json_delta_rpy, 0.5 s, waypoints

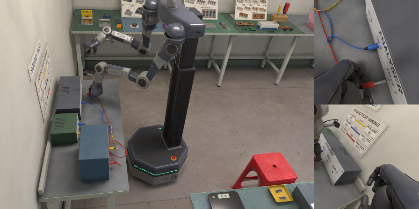R 501 -312 172, 37 23 -90, 77 47 43, 13, tips 17 28 106, 17 67 108, 7 44 74, -10 40 66, -22 39 60. L 538 -55 25, 36 -54 -76, 1 -81 59, 2, tips 17 -34 106, 20 -57 107, 6 -45 63, -10 -43 56, -22 -42 51. Base. Camera 672 1513 1198, -30 -72 -62, -95 31 9

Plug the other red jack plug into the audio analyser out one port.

{"right": {"position": {"x": -0.1, "y": 0.6, "z": 0.2}, "thumb": {"thumb_x": 0.1, "thumb_y": -0.2, "thumb_z": 0.2}, "index": {"index_x": 0.6, "index_y": 0.5, "index_z": -0.1}, "middle": {"middle_x": 0.0, "middle_y": 0.1, "middle_z": 0.2}, "ring": {"ring_x": 0.0, "ring_y": 0.1, "ring_z": -0.8}, "little": {"little_x": 0.1, "little_y": -0.1, "little_z": 0.0}}, "left": {"position": {"x": 12.6, "y": -1.5, "z": 1.8}, "rotation": {"roll": 0.0, "pitch": 0.2, "yaw": 0.2}, "grip": 0.00, "thumb": {"thumb_x": 2.3, "thumb_y": -8.7, "thumb_z": -4.2}, "index": {"index_x": 0.9, "index_y": 8.6, "index_z": -4.6}, "middle": {"middle_x": 0.0, "middle_y": 0.0, "middle_z": -0.1}, "ring": {"ring_x": -0.1, "ring_y": 0.3, "ring_z": 0.3}, "little": {"little_x": 0.3, "little_y": 0.0, "little_z": -0.1}}}
